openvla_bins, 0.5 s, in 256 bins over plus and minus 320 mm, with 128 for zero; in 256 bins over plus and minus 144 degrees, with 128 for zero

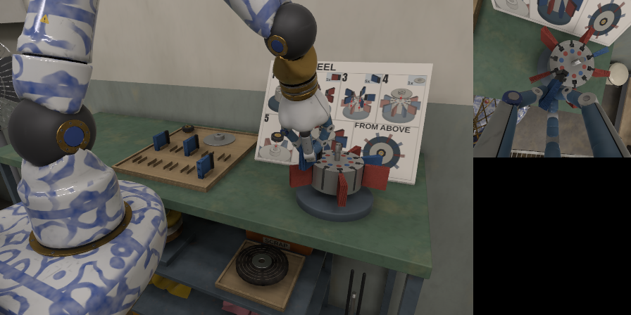R 145 -14 624, 28 65 71, 77 29 -57, 7, tips 0 -16 147, 8 6 144, -7 6 144. Base. Camera 411, -5 -90 -43

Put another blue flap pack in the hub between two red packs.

132 130 124 128 128 128 0 128 128 128 128 128 128 128 128 128 128 128 128
